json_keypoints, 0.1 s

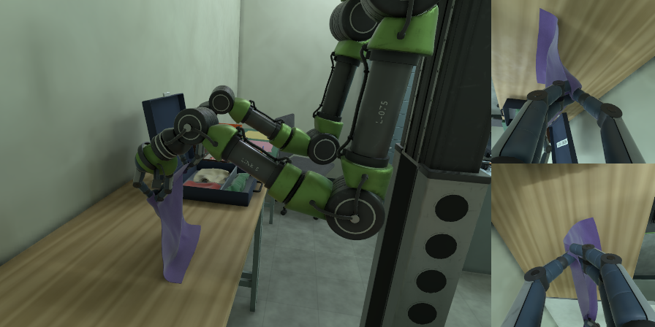R 550 -114 1041, 16 9 -98, -99 8 -15, 0, tips 0 -3 145, 12 3 145, -12 4 148. L 548 133 1041, 29 -33 -90, 91 37 16, 0, tips 0 3 145, 12 -3 147, -12 -3 146. Base. Camera 219 775 1356, 15 -94 -31, -98 -17 5
{"right": {"points": [530.9, -125.4, 1158.9, 560.0, -115.0, 1042.5, 540.3, -113.4, 1039.4], "thumb": [0.0, -3.0, 145.2], "index": [11.5, 3.2, 145.5], "middle": [-11.5, 4.5, 147.5]}, "left": {"points": [512.9, 173.1, 1149.0, 557.0, 137.2, 1042.8, 538.7, 129.8, 1039.6], "thumb": [0.0, 3.1, 145.1], "index": [11.5, -3.3, 147.5], "middle": [-11.5, -2.7, 145.9]}, "base": [0.0, 0.0, 0.000]}

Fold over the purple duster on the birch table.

{"right": {"points": [559.1, -125.9, 1132.3, 587.1, -115.4, 1015.7, 567.4, -113.9, 1012.8], "thumb": [0.0, 26.9, 123.9], "index": [11.5, -19.1, 132.6], "middle": [-11.5, -21.0, 132.1]}, "left": {"points": [541.2, 174.3, 1122.3, 584.4, 137.7, 1016.0, 566.0, 130.2, 1013.0], "thumb": [0.0, -27.4, 123.9], "index": [11.5, 23.6, 131.3], "middle": [-11.5, 19.4, 132.5]}, "base": [0.0, -0.2, 0.000]}
